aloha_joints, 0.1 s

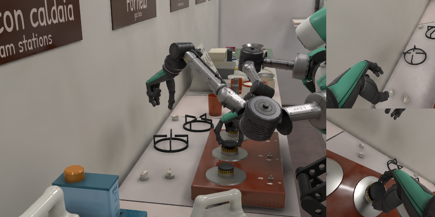R joints 109 9 -97 114 -118 99 -62, 416 75 108, 0 1 -100, 97 -24 0, 52, tips 15 13 124, 24 80 125, 6 80 125, -10 42 56, -22 42 51. L joints 95 37 -56 81 74 -82 9, 640 149 264, 0 -1 -100, -87 50 -1, 51, tips 15 -14 125, 24 -80 126, 6 -80 126, -10 -40 66, -21 -39 60. Torso joints 182. Base. Camera 327 1400 644, 23 -93 -29, -97 -23 -3
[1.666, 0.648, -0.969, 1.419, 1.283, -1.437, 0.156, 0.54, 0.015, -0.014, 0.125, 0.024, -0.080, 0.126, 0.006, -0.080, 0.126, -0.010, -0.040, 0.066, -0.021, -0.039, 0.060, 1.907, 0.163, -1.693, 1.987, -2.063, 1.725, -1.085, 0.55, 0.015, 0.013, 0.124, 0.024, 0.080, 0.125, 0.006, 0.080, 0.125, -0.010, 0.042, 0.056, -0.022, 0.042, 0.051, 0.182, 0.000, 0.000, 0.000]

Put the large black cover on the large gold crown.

[1.666, 0.648, -0.969, 1.419, 1.283, -1.438, 0.156, 0.54, 0.015, -0.013, 0.125, 0.024, -0.080, 0.126, 0.006, -0.080, 0.126, -0.010, -0.040, 0.066, -0.021, -0.039, 0.060, 1.897, 0.161, -1.709, 1.986, -2.079, 1.716, -1.078, 0.39, 0.016, 0.031, 0.122, 0.022, 0.070, 0.124, 0.006, 0.071, 0.124, -0.010, 0.042, 0.056, -0.021, 0.041, 0.051, 0.182, 0.000, 0.000, 0.000]
